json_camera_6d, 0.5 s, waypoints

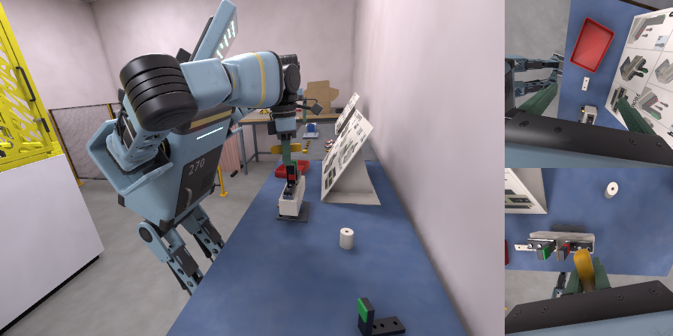R 95 -23 633, 11 93 36, -5 36 -93, 17. L 154 -201 938, 10 93 34, 94 2 -33, 110. Base. Camera 430, -10 -93 -35
{"right": {"position": [0.095, -0.023, 0.633], "rotation": [0.993, -0.083, -0.084, -0.048, 0.363, -0.931], "gripper": 0.017}, "left": {"position": [0.154, -0.201, 0.938], "rotation": [0.319, -0.358, 0.878, 0.943, 0.022, -0.333], "gripper": 0.110}, "base": [0.000, 0.000, 0.000]}

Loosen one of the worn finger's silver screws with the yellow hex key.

{"right": {"position": [0.096, -0.019, 0.635], "rotation": [0.739, 0.160, -0.655, -0.665, 0.333, -0.669], "gripper": 0.000}, "left": {"position": [0.154, -0.201, 0.938], "rotation": [0.319, -0.358, 0.878, 0.942, 0.022, -0.334], "gripper": 0.110}, "base": [0.000, 0.000, 0.000]}
